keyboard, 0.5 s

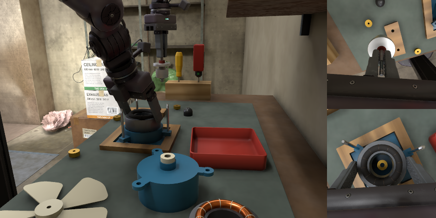R -60 202 637, 25 89 37, 83 0 -56, 90. L -8 71 871, 0 100 0, -60 0 -80, 9. Base. Camera 1131, -1 29 96, 100 3 0

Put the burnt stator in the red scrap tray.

R> r4 e17 x9 L> x9
